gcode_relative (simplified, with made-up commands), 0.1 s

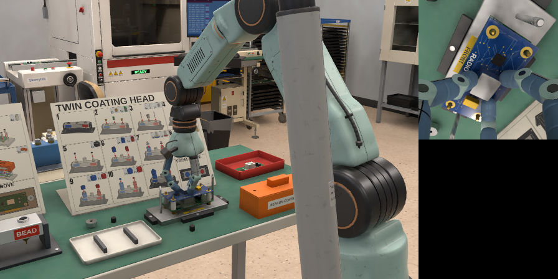R 458 -67 928, -1 0 -100, 97 -24 -1, 29, tips 0 -21 147, 20 11 146, -20 12 146. Base. Camera -362 715 1394, 66 -70 -29, -73 -69 0

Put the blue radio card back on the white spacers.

G91 G1 X0.0 Y0.0 Z0.0 A0.0 B0.0 C0.0 S27.2
M100 (thumb) 0.0 -3.1 0.6
M100 (index) 3.5 2.0 1.0
M100 (middle) -3.6 2.5 1.0
